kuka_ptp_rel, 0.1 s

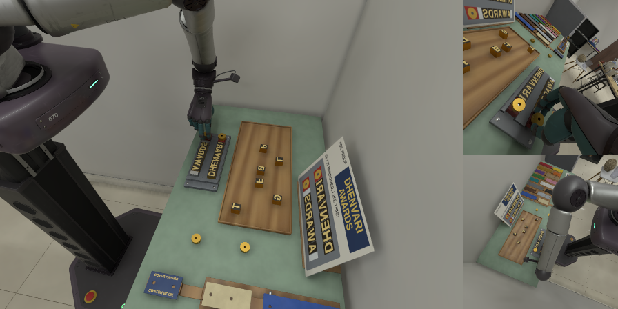R joints -30 84 40 84 111 -79 6, 333 293 51, 1 0 -100, 10 -99 0, 20, tips 16 27 124, 24 61 125, 6 64 126, -10 43 56, -22 42 51. Torso joints 866. Base. Camera 546 -294 610, -14 67 -73, 98 22 1

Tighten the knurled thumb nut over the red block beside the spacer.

PTP_REL {A1 -0.22, A2 -0.38, A3 -0.31, A4 0.93, A5 -1.28, A6 0.32, A7 -1.24}
GRIP(28.6)
SET_thumb({thumb_x 0.0, thumb_y -2.1, thumb_z 0.3})
SET_index({index_x 0.1, index_y 4.4, index_z 0.2})
SET_middle({middle_x 0.0, middle_y 3.5, middle_z 0.3})
SET_ring({ring_x 0.1, ring_y -1.2, ring_z 1.1})
SET_little({little_x -0.4, little_y -1.0, little_z 1.1})
